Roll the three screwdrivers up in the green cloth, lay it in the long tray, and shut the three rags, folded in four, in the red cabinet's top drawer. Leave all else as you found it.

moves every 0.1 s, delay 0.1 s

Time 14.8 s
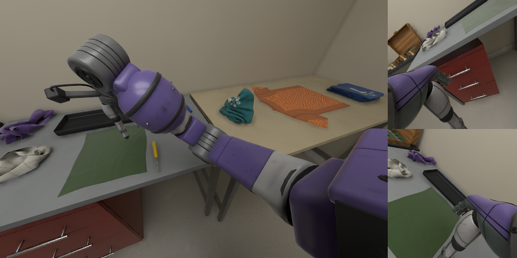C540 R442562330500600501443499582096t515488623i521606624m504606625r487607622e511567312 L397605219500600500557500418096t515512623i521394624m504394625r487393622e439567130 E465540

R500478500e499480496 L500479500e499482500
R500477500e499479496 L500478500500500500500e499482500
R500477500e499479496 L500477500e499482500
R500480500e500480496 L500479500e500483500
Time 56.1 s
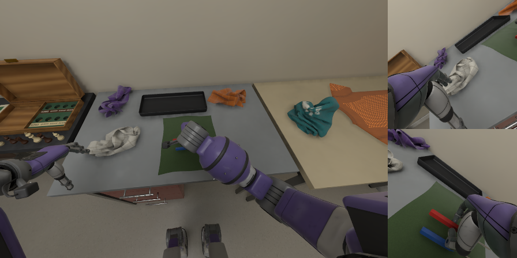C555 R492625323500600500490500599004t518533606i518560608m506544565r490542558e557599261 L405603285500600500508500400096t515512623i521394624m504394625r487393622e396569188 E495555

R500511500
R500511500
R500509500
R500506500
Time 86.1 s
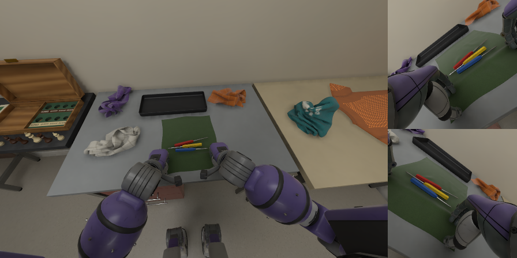C555 R521630301500600497492503600033t515523624i521571625m504571625r487572622e587594240 L471630294500600498508498400034t515478625i521429625m504429625r487428622e433602210 E495555

R500505501 L500505501
hold
hold
Rt500503500i500499500m500498500r500497500 Lt500497500i500502501m500502501r500503500
Rt500505500i500497500m500496500r500495500 Lt500494499i500504500m500504500r500505500
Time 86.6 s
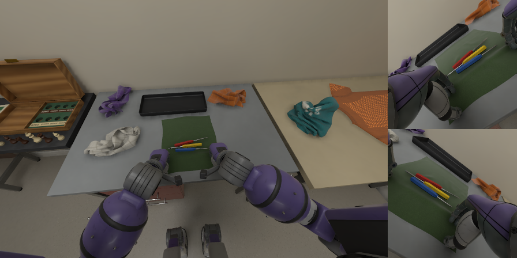C555 R520631301500600498492502600032t515523624i521570625m504570625r487572622e587594240 L471631295500600498508498400034t515478625i521429625m504429625r487428622e433602210 E495555

Rt500505500m500496500r500494500 Lt500494500i500505500m500505500r500505500
Rt500505500i500497500m500496500r500494500 Li500506500m500505500r500505500
Rt500505500i500497500m500496500r500494500 Lt500497500i500505500m500505500r500505500
Rt500504500i500497501m500496501r500494500 Lt500496500i500505500m500505500r500505500
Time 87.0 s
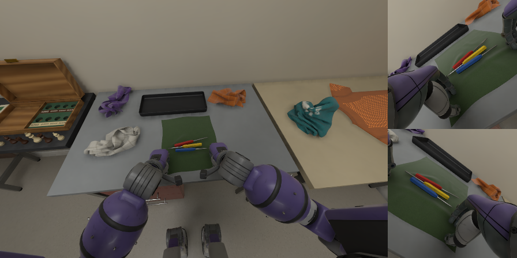C555 R520631301500600498492502600024t515528624i521567625m504566625r487565622e588594240 L471631295500600498508498400023t515472624i521434625m504434625r487434622e433602210 E495555

Rt500504500i500497501m500496501r500494500 Lt500496500i500506500m500505500r500505500
Rt500505500i500496500m500495500r500494500 Lt500496500i500505500m500505500r500505500
Rt500505500i500494500m500494500r500494500 Lt500496500i500506500m500505500r500505500
Rt500505500i500494500m500494500r500494500 Lt500495500i500506500m500505500r500505500
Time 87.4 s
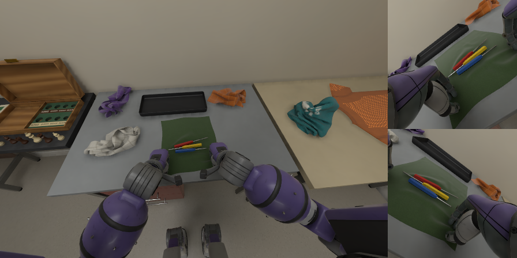C555 R520631301500600498492502600014t515534625i521564626m504561626r487558622e587594240 L471631295500600498508498400012t515468624i521440626m504440625r487441622e433602210 E495555

Rt500505500i500495500m500494500r500494500 Lt500495500i500506500m500505500r500505500
Rt500505500i500494500m500494500r500494500 Lt500495500i500507500m500505500r500505500
Rt500505500i500495500m500494500r500495499 Lt500495500i500507499m500505500r500505500
Rt500506500i500495500m500494500 Lt499495500i500506499m500505500r500506500
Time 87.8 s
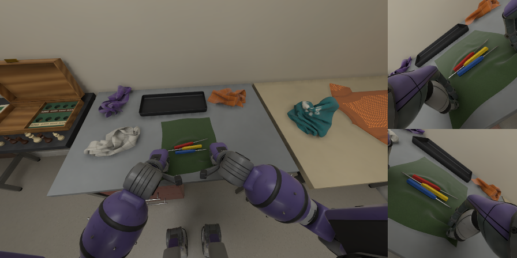C555 R520631301500600498492502600000t515540625i521556626m504553626r487550622e587594240 L471631295500600498508498400000t516462625i521447626m504447626r487447622e433602210 E495555

Rt500506499i500494499m500495499 Lt500494500m500505500
Rt500504499i500493499m500498499 Lt500493500
Ri500496499m500498499 Lt500493499
Rt501515495i499491497m501495498 Lt501487495i499508497m500503498
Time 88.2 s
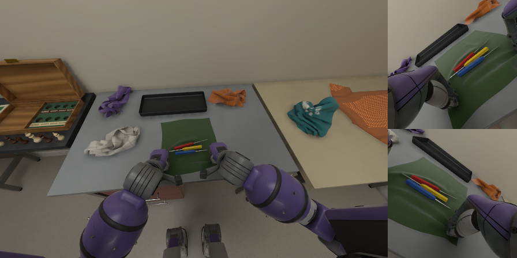C555 R520631301500600498492502600000t515540626i521553626m504550626r487547621e587594240 L471631295500600498508498400000t515459626i522449626m504452626r487453622e433602210 E495555

Rt502526489i498486494m501492496 Lt502475490i498516493m500507496
Rt503533485i498482492m501490495 Lt503467485i497521491m501509495
hold
Lt505470486
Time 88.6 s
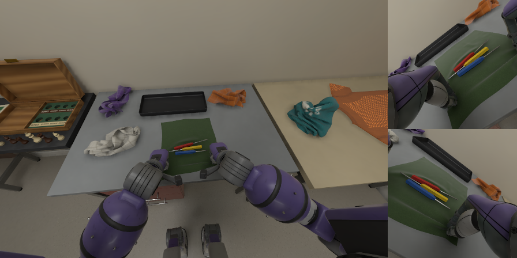C555 R520631301500600497492503600000t515541625i521553626m504549626r487547621e587594240 L471631295500600498508498400000t513456625i518448626m504454625r487453622e433602210 E495555

L500502501
R500503500
hold
hold
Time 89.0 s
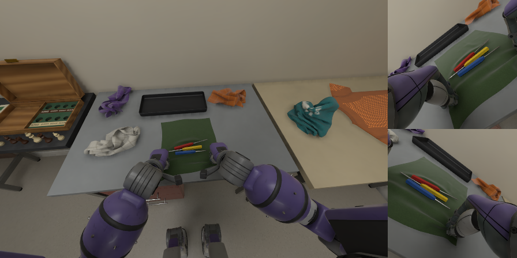C555 R520631302500600498492502600000t515542625i523552626m504549626r487547621e587594241 L471631295500600498508498400000t515456625i521449626m506454625r487453622e433602210 E495555

hold
L500501501
R500503501
hold
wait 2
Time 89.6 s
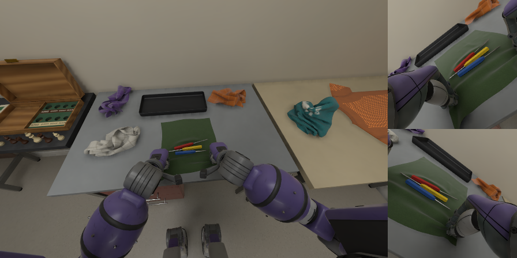C555 R520631302500600497492503600000t515542625i523552626m504549626r487547621e587594241 L471631296500600498508498400000t515456625i521449626m506454625r487453622e433602211 E495555

hold
L499501501
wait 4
L500499500
L501496500501500500500
L501493500502500500500
L501493499502500500500
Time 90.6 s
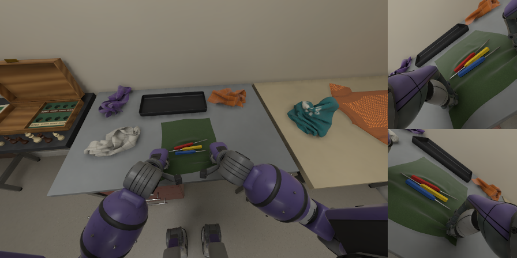C555 R520631302500600497492503600000t515542625i523552626m504549626r487547621e587594241 L471630296500600498508498400000t515456625i521449626m506454625r487453622e433602211 E495555

hold
hold
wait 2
L500500499t503471487i497520491
L501500498t502483492i499511495m498500498r500494501
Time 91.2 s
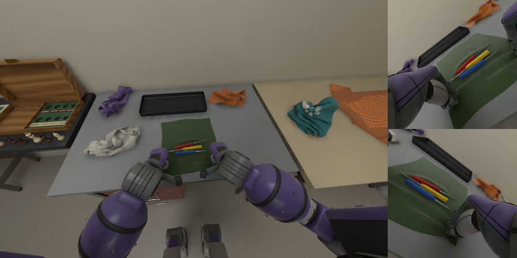C555 R520631302500600497492503600000t515542625i523552626m504549626r487547621e587594241 L471628295500600500508500400000t515456625i521449626m506454625r487453622e433602210 E495555

L501500498t500507500i499494500m498487501r499483502
L501500498t499520500i500483500m499479500r500482500
L501500498t500521500i500483500m499479501r501484499
L501501498t500516500i499486500r501490499
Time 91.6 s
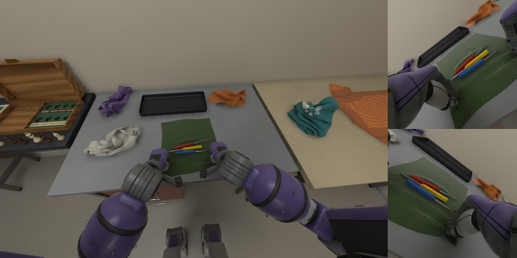C555 R520631302500600497492503600000t515542625i523552626m504549626r487547621e587594241 L471628294500600500508500400004t515461625i522443626m505442625r487438623e433602209 E495555

L501501498m500494500
L501500497m500498500
hold
L501500498
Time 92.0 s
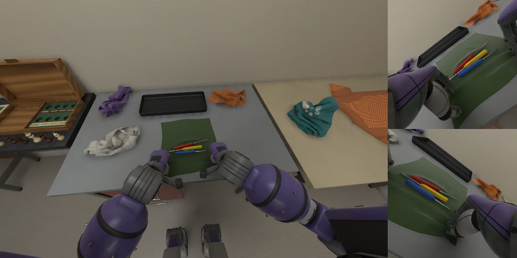C555 R520631302500600497492503600000t515542625i523552626m504549626r487547621e587594241 L472628293500600500508500400033t515477625i521429626m504429625r488429622e433601208 E495555

hold
hold
hold
L500502500
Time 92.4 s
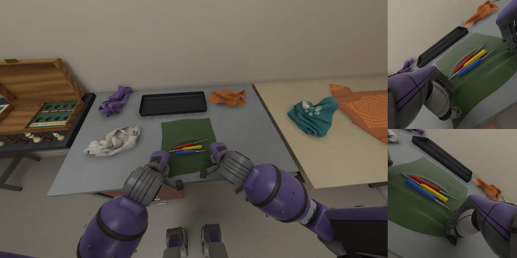C555 R520631302500600497492503600000t515542625i523552626m504549626r487547621e587594241 L472628293500600500508500400033t515477625i521429626m504429625r488429622e433601208 E495555

L500504500
L500506500
L499506501
L499506501
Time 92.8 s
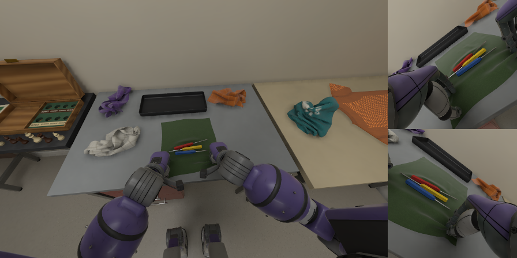C555 R520631302500600497492503600000t515542625i523552626m504549626r487547621e587594241 L472630293500600500508500400033t515477625i521429626m504429625r488429622e433601207 E495555

L500505500
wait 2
L500503500
Lt500501500i500500499
Lt500496500i500504500m500503500r500504499
Lt500494500i500505500m500505500r500506499
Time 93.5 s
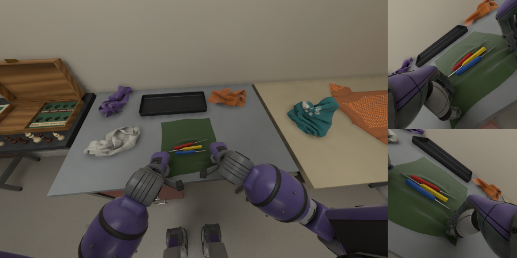C555 R520631302500600497492503600000t515542625i523552626m504549626r487547621e587594241 L472631293500600500508500400033t515477624i521429625m504429625r488429622e433601207 E495555

Lm500505500
Lt500494500i500506500m500505500r500504500
Lt500494500i500506500m500505500r500504500
Li500506500m500505500r500504500
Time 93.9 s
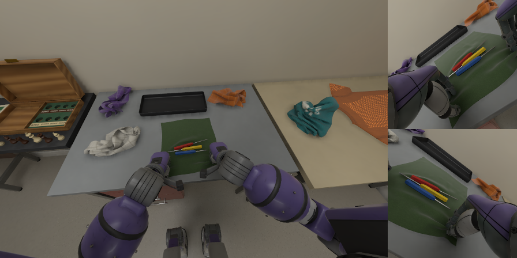C555 R520631302500600497492503600000t515542625i523552626m504549626r487547621e587594241 L472631293501600500508500400022t515473625i521435626m504435625r488435621e433601207 E495555

Lt500494500i500507500m500505500r500504500
Lt500494500i500507500m500505500r500504500
Lt501493500i500507500m500505500r500504500
Lt501493499i500508499m500505500r500504500
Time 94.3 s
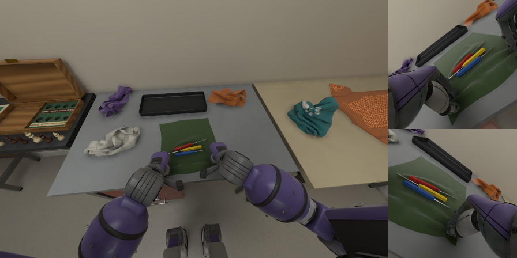C555 R520631302500600497492503600000t515542625i523552626m504549626r487547621e587594241 L472631293501600500508500400010t514467625i521443626m504442626r488441621e433601207 E495555

Lt501493499i500508499m500505500r500504500
Lt500493500i500507499m500506500r500504500
Lt500495500i500505499m500505500r500504500
Lt500499499m500506499r500504500
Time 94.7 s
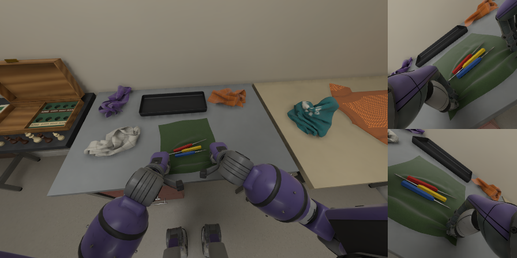C555 R520631302500600497492503600000t515542625i523552626m504549626r487547621e587594241 L472631293501600500508500400000t515462625i521448626m504448626r488446621e433601207 E495555

Lt501490497i499507498m500502499r500507500
Lt502479492i498513495m500504497
Lt503469487i498518492m501506496
Lt504468485i498520491m501507496
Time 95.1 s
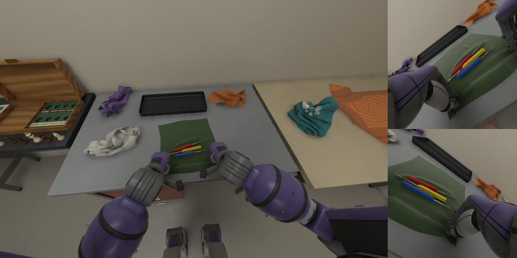C555 R520631302500600497492503600000t515542625i523552626m504549626r487547621e587594241 L472631293501600500508500400000t514462625i521449626m504451625r488452622e433601207 E495555

hold
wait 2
R501499500 L499499500
R500495501500499500500 L499495501500499500500
R500491503 L499490503
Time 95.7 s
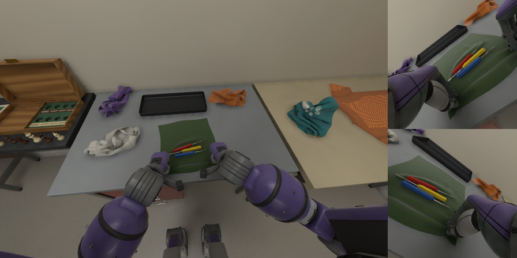C555 R521630302500600497492503600000t515542625i523553626m504549626r487547621e587594241 L472630293500600500508500400000t515461625i521449626m504451625r488453621e433601207 E495555

R500488503501499500500 L500487503500499500500
R500487504500499499500 L499486504499499500500
R499487504499498499500 L499486505499498500500
R499487506498498500500 L499487507498498500500e503503516
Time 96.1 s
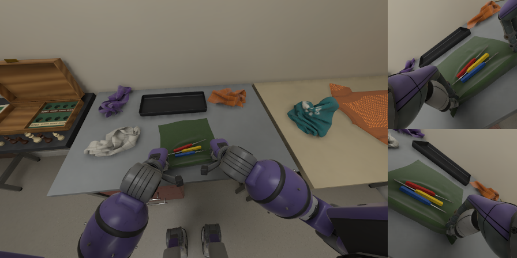C555 R520625303501600498490502599000t515542625i523553626m504549626r487547621e587593243 L471625294501600500510500400000t515461625i521449626m504451625r488453621e435602210 E495555

R499487508498499500500 L498488508497499500500e503504520
R498488510498499500500 L498488509496499500500e506504521
R497489510497498500500 L498489510496498500500e507503521
R498489511497498500500 L498489511497498499500e503501523
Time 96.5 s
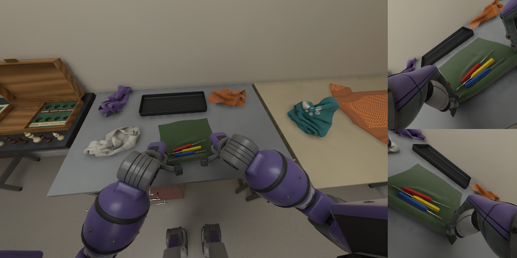C555 R520620306501600495488505599000t515542625i523553626m504549626r487547621e586593248 L471620297501600495512495401000t515461625i521449626m504451625r488453621e437604217 E495555

R499490511496498499500 L498490511496498499500e500501525
R498492512496498499500 L498492511496498500500e499500526
R497492513496498499500 L497491513495498500500e500498527
R498492513495498499500 L497492513495498499500e501498526
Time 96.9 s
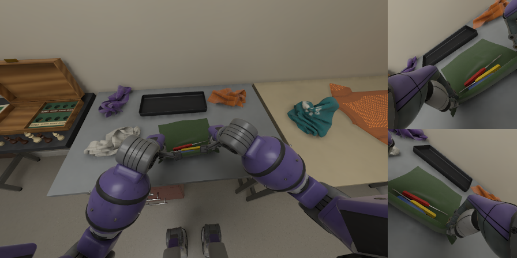C555 R519616311502599489485511598000t515542625i523553626m504549626r487547621e583593255 L470616302502599490515490402000t515461625i521449626m504451625r488453621e437604227 E495555

R498492513496498500500 L498492513495498499500e498497526
R498495510496498500500 L498495511496498499500e495496521
R498496508 L498496508e495496515
L499498504499499500500e497498508
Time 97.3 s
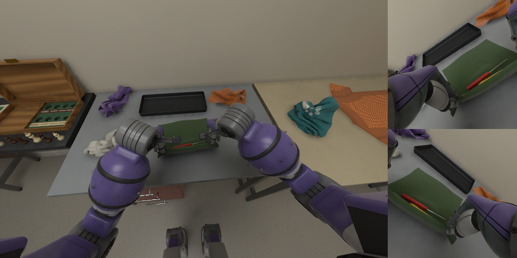C555 R518613316503599483482517597000t515542625i523553626m504549626r487547621e580591262 L469613307504599484518483403000t515461625i521449626m504451625r488453621e437602238 E495555

L500500501
hold
hold
hold
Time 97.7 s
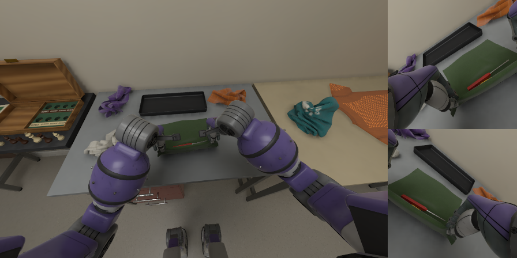C555 R518613316503599483482517597000t515542625i523553626m504549626r487547621e579591263 L469613307503599483518483403000t515461625i521449626m504451625r488453621e436602240 E495555

hold
hold
hold
hold
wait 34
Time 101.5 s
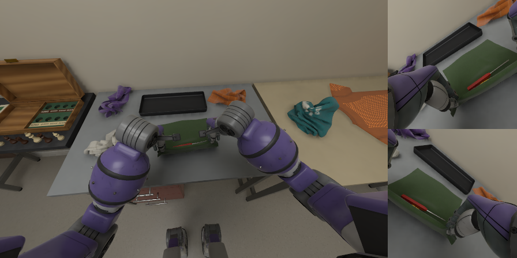C555 R518613316503599483482517597000t515542625i523553626m504549626r487547621e579591263 L469613307503599483518483403000t515461625i521449626m504451625r488453621e436602240 E495555

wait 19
R500500501499499500500 L500500501
R499501505498499499500 L499501504498500500500
R499502509497500499500 L499502508497500499500
R498503513495500499500 L498504513495500499500e497495515
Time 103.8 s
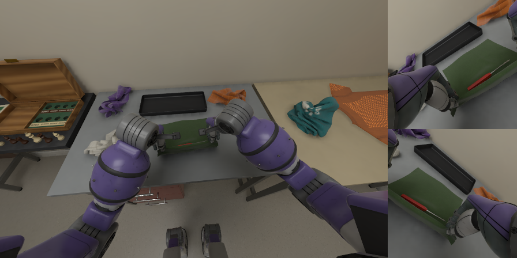C555 R518613318504598481481519596000t515542625i523553626m504549626r487547621e578591264 L469613309504598482518481403000t515461625i521449626m504451625r488453621e436602241 E495555

R497505516494499499500 L497505515494499499500e491493520
R497506516494499499500 L497506515494499499500e494493519
R497507515494499499500 L497507514494499499500
R497507514494500499500 L497507513494499498500
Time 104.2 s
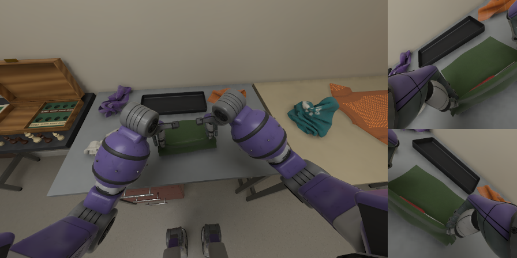C555 R517615323506596473481528594000t515542625i523553626m504549626r487547621e575590269 L468615314505596473519473406000t515461625i521449626m504451625r488453621e435599248 E495555

R497509514493500499500 L498509513493500498500e498494515
R497511513493500498500 L497511513493500498500e493491517
R497512513493500498500 L497512513492500499500e495492516
R498513511493500498500 L497513510492500498500
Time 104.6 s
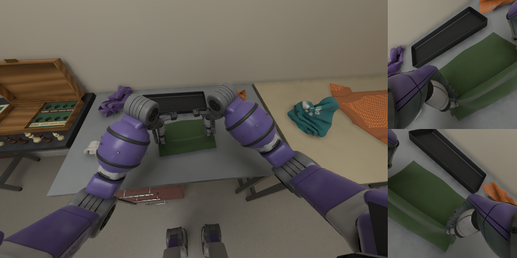C555 R515619329508593463482538591000t515542625i523553626m504549626r487547621e569588275 L467619319508593463519462409000t515461625i521449626m504451625r488453621e434597255 E495555

R498514509492500499500 L499514508493500498500
R499515507492500498500 L499515506493500498500e499494510
R499515504492500498500 L499515505492500498500e495492512
R500513503493500499500 L499513503493500499500e496494510
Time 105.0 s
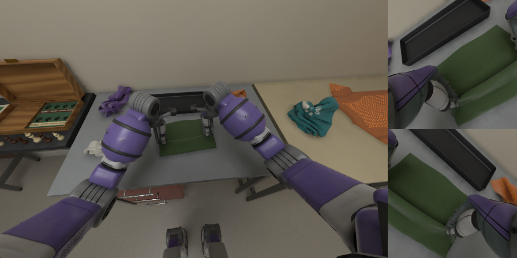C555 R515625332510587452483549585000t515542625i523553626m504549626r487547621e564586280 L466625322510587452517451414000t515461625i521449626m504451625r488453621e434594260 E495555

R500510501495500499500 L500510502495500499500
R500505501 L500505501
hold
hold
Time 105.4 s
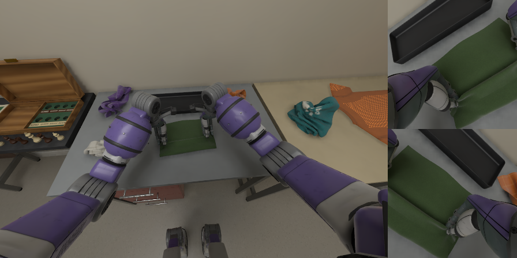C555 R515628332511584447483555582000t515542625i523553626m504549626r487547621e561585281 L466628323511584447516446418000t515461625i521449626m504451625r488453621e434592262 E495555

hold
Rt503527488i497484493m501493496r500502501 Lt504472488i498517493m500505497r500498500
Rt501511494i498496497m500503498r500508501 Lt502488494i499504497m500496499r499492501
Rt500492499i499509500m500514501r499515501 Lt500505499i499490500m500489500r499481502
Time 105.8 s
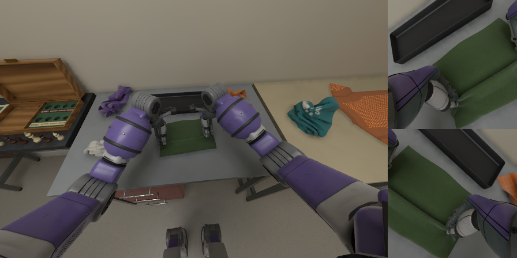C555 R515628332511584447483554582000t516542625i524552626m504549626r487548622e561586281 L466628323511584447517446417000t515461625i523449626m504451625r488452621e434592262 E495555

Rt499484500i498512500m500516500r500516500 Lt500513500i499486500m500485501r500486500
Rt500482500i498513499m501513499 Lt501516501i500484500m500486501r501493499
Rt500490500i499507499m500506499r501506499 Lt500509501i500492500m500493501r501495499
Rt500497500m500502500 Li500498499r500496500
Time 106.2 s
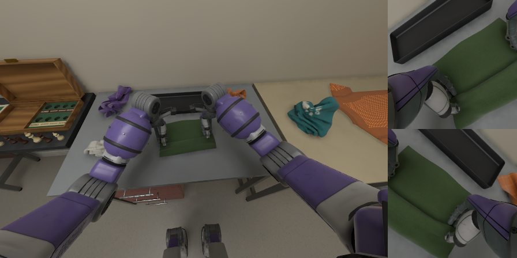C555 R515628332511584447483554582023t515528624i521565625m504565625r487565622e561586281 L466628323511584447517446417023t515473624i521433626m504435625r488437622e434592262 E495555

Rr500501500 Li500501500
Rt500501500 Lt500499500i500501500
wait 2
R500496503t500494500i500506500m500506500r500507500 L500497503t500504500i500496500m500495500r500495500
R500491506501500500500t500488500i500512500m500512500r500511500 L499493506501500500500t500510500i500490500m500490500r500490500
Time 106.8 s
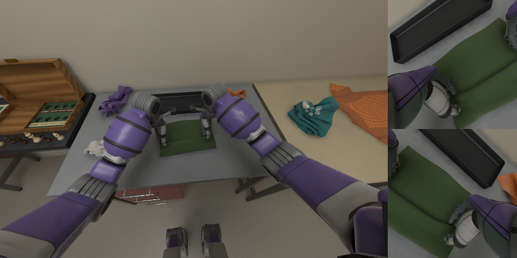C555 R515628332511584447483554582025t515527624i521567625m504567625r487567622e561586281 L466628323511584447517446417024t515473625i521433625m504434626r487433622e434592262 E495555

R499487507t500484500i500516500m500515500r500515500 L498488507t500515500i500485500m500486500r500486500
R498486505502500501500t500483500i500517500m500516500r500517500 L497485505502500501500t500514500i500487500m500487500r500488500
R498485502505500502500t500485500i500514500m500515500r500515500 L496482502505500501500r500492500
R498486499507500503500 L493480497508501502500
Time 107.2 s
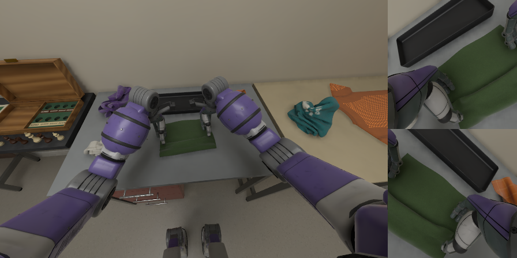C555 R514623335510585449483552584063t515508624i521587625m504585625r487587622e561584283 L465623325511586450517448416055t515488625i521418626m504418626r487418622e433591264 E495555

R494486493510501504500 L486477490511502502500
R489486488512501505500m500501500 L480475484514502502500
R484488483513501506500 L475476479515502503500
R481491481513501506500 L473480477515503503500
